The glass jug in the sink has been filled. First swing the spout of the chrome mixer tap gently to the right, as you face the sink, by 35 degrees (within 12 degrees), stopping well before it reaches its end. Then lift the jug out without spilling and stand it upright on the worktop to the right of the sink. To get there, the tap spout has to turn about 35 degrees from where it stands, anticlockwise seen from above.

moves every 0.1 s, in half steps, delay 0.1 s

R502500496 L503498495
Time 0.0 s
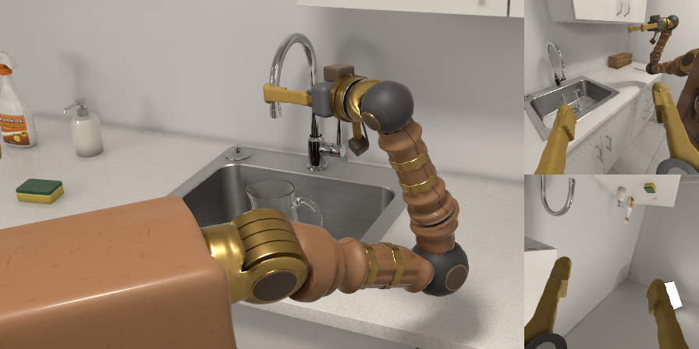C525 R504611566447511584415494447100e554675525 L380631565597510523525475406100e313598479

R505506503497500505500
R511520513493502517497 L500498496
R520544534486504531500
R532566554479506548500
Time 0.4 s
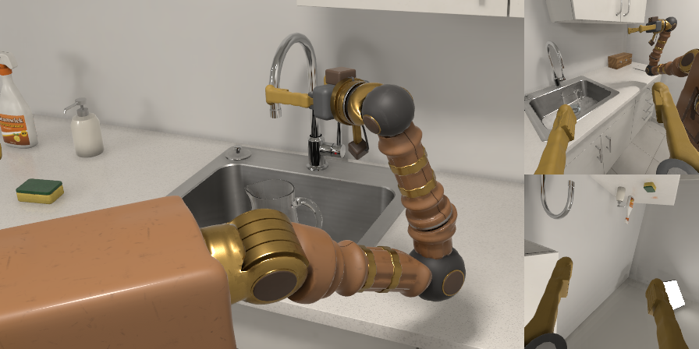C525 R505614568447510584416486448097e552681525 L380631565597510523525475406100e313598479

R540586569472508560500
R546598579467508569496
R547604585465510572500
R548606587465510572497
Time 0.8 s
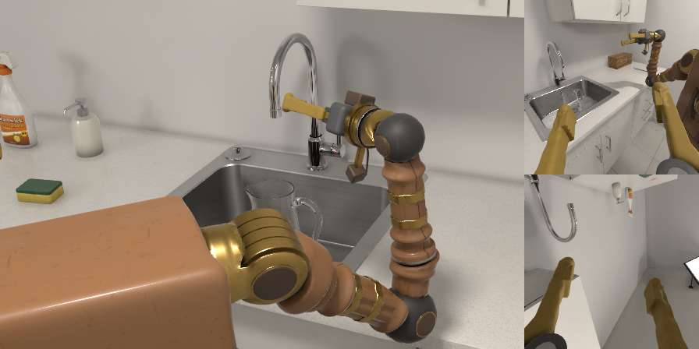C525 R510627579447505585423455455093e542695523 L380631565597510523525475406100e313598479

R545608588464512574500
R545606590464512576500
R539600592464514578500
R534592593463518580495e411538509
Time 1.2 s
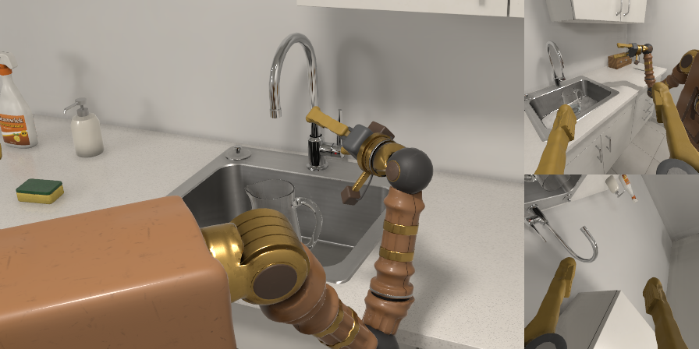C525 R518644594451500587448420470090e527710519 L380631565597510523525475406100e313598479

R524580595464522583500e411526522
R515568594464524583500
R506552594464528583500
R495540593465530581496
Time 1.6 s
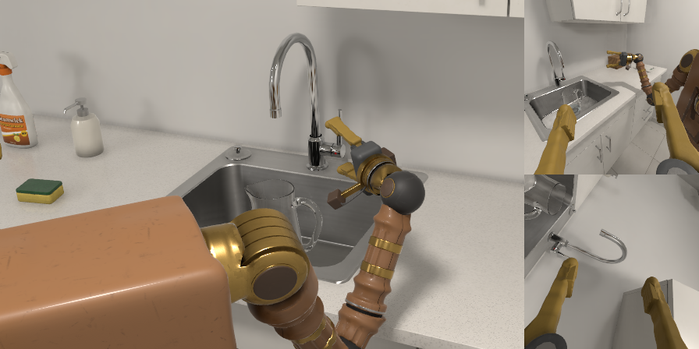C525 R522658611463497593493400494085e510716522 L380631565597510523525475406100e313598479

R485524590465534581500
R477512588466536579500
R469500586466540579500e355444596
R462488582465542577496e320410610
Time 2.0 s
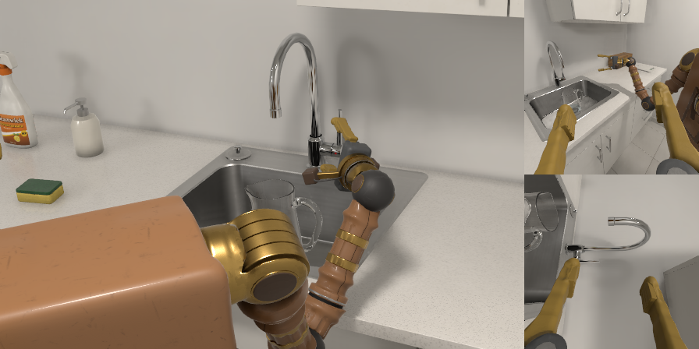C525 R519662625479502598532406509081e497714529 L380631565597510523525475406100e313598479

R452478581465544577500e309382608
R442468578464544576500
R436460577462546575500
R435454574463546573495
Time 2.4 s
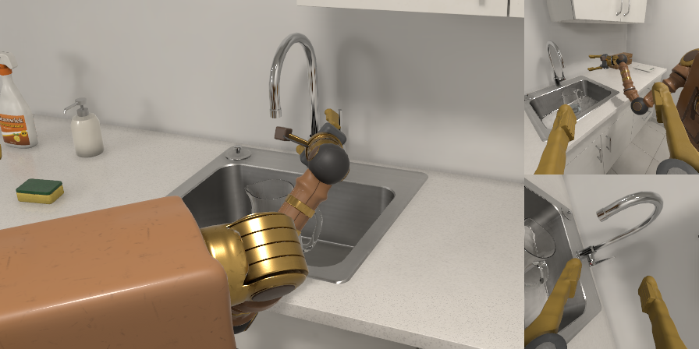C525 R512660638498516599571431513077e471700545 L380631565597510523525475406100e313598479

R433452573463548573500
R432452570463548573500
R434452567463546569500
R437452562465544565500e487360541
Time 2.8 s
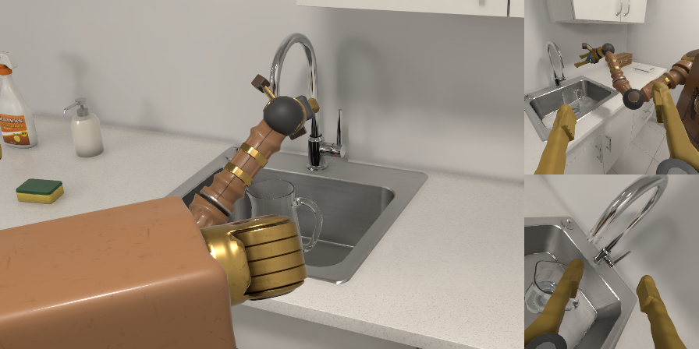C525 R501654651511539592594467503072e453677554 L380631565597510523525475406100e313598478

R447456551470538555500
R461466538478532545497
R479476523487522529497
R491484509493512517500
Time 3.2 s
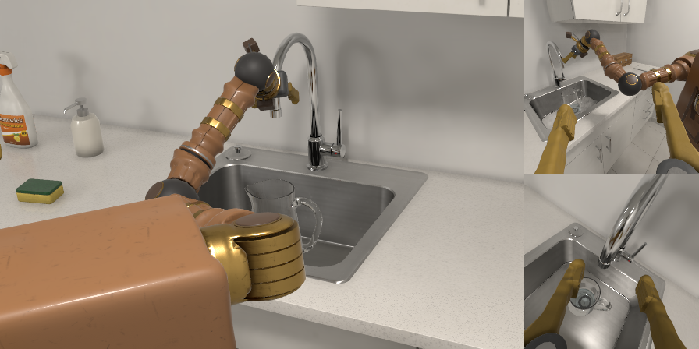C525 R493649660514556581599496486069e450658558 L380631565597510523525475406100e313598479

R497490501
hold
hold
hold
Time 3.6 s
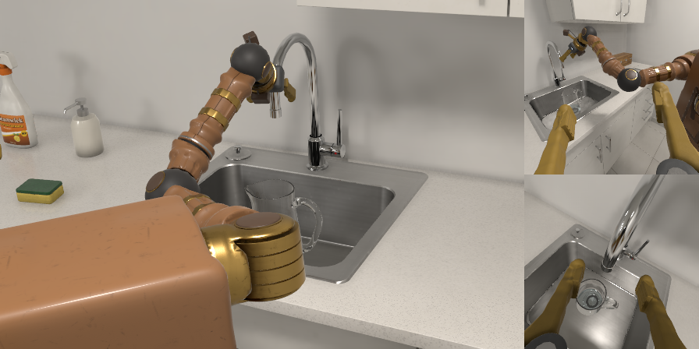C525 R492648661514559580599500483069e450653559 L380631565597510523525475406100e313598479

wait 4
R504496493
hold
hold
hold
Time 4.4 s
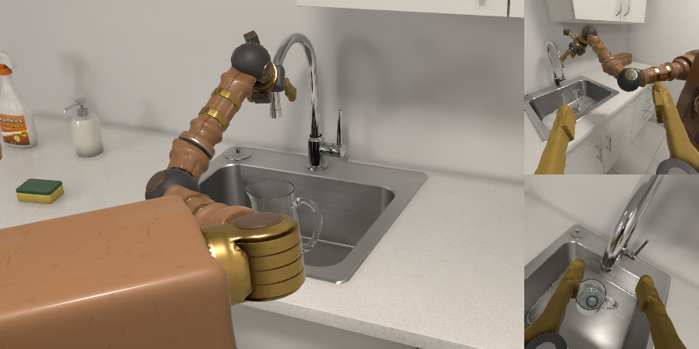C525 R492647661514558580598500483069e451653560 L380631565597510523525475406100e313598479

R503504506500500500497
R505514516500500500490
R507526533
R508534543500500500492
R509538550
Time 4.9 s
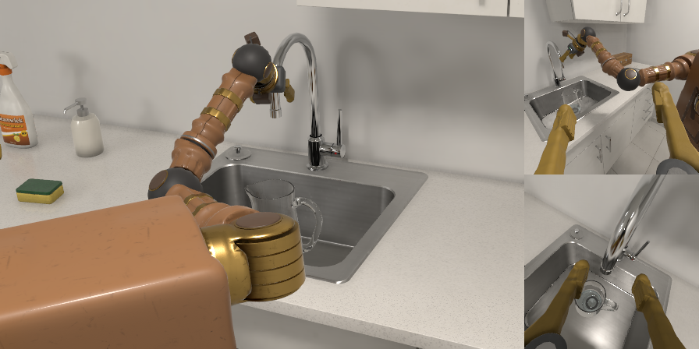C525 R492649664514559580599500483059e452653560 L380631565597510523525475406100e313598479

R509538550500500500496
R508534543
R507528533500500500464
R506516519
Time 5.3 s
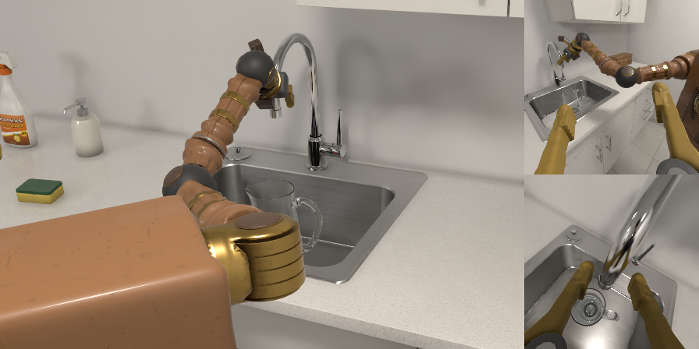C525 R494656673514559579598500483048e458653563 L380631565597510523525475406100e313598479

R505508507500498500500
R511502497500494500500
R517502493500490500500
R527502487500484500500
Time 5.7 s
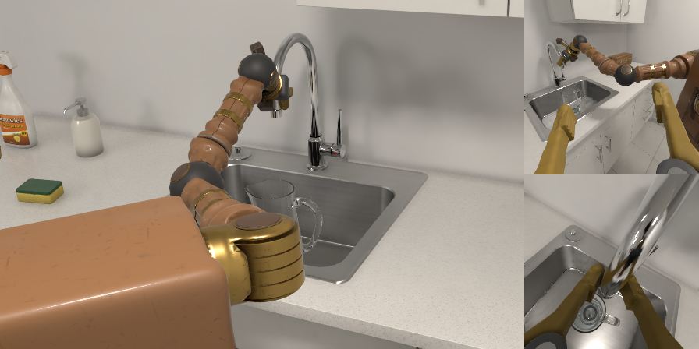C525 R494658675513559579599500484022e461653564 L380631565597510523525475406100e313598479

R535502485500480500500
R546502482500476500500
R551502482500472500500
R555502482500468500500
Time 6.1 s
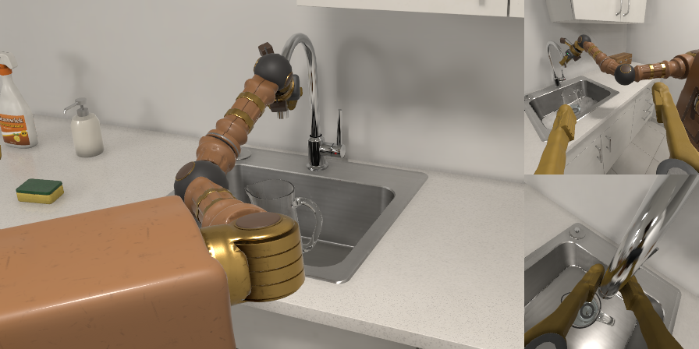C525 R499658673503559580600500496021e464653565 L380631565597510523525475406100e313598479

R559502484500466500500 L501498498
R560502485500464500500
R561502488500464500500
R559502488500464500500
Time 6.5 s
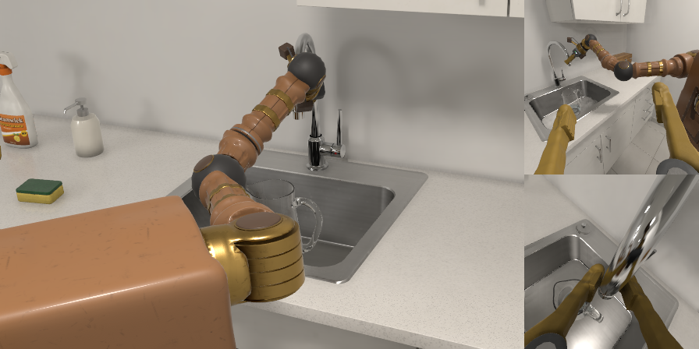C525 R506658671490559580599500513021e471651567 L380631565597510523525475406100e313598479

R557502492500466500500
R551502494502470501500
R546502495502472501500
R537502495500478500500
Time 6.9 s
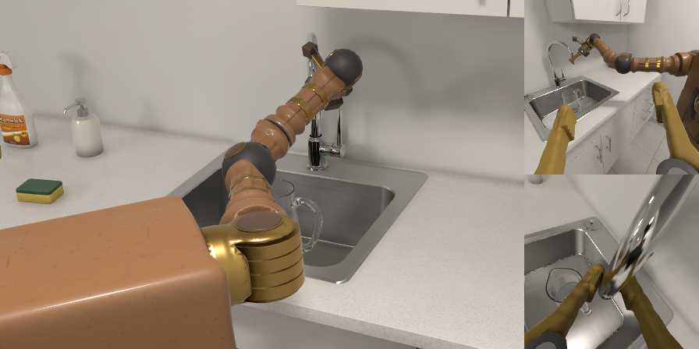C525 R515658670475560576595500532021e485647570 L380631565597510523525475406100e313598479

R531502494500482500500
R520502493500488500500
hold
hold
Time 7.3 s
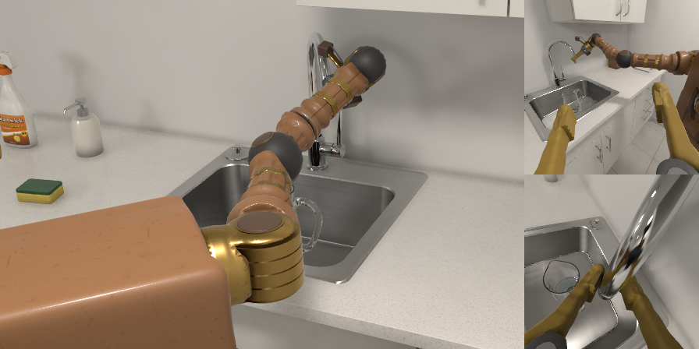C525 R520658670466559573591500542021e495644569 L380631565597510523525475406100e313598479

R500502491
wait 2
R500500491500500500534
R502500488500502500500
R509496475499504502500
